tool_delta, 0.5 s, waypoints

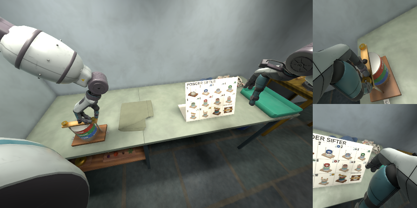R 474 332 414, 0 100 0, 42 0 91, 119, tips 21 -14 152, 30 130 154, 6 130 155. L -378 490 383, 2 100 0, 92 -1 38, 15, tips 26 -41 152, 31 -79 155, 5 -74 154. Base. Head 25 45. Camera 671, 0 70 71, 100 0 0

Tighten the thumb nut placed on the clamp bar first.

R500500500t500500500 L500500500501500485504t501502500i501499500m500499500 B500500500
